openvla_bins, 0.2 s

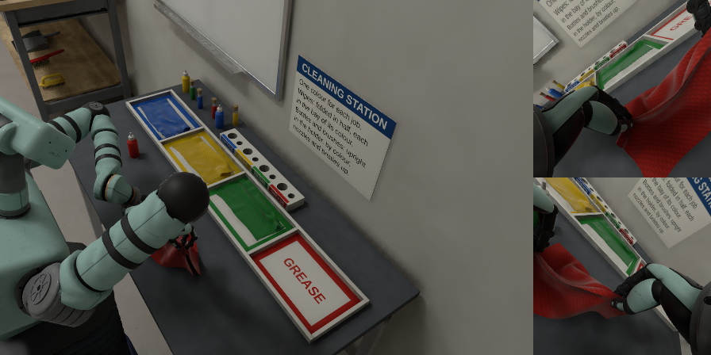R -232 186 1178, -7 72 69, 81 -36 46, 2, tips 12 31 104, 17 43 106, 3 49 105. L -328 136 1297, 6 82 58, -75 42 -51, 0, tips 13 -33 104, 18 -44 105, 3 -45 105. Base. Camera 1066, 7 -73 -68

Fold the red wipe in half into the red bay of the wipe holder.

129 126 126 128 128 128 0 128 128 128 128 128 128 128 128 128 129 118 122 134 128 136 0 128 128 128 128 128 128 128 128 128 128 128 128
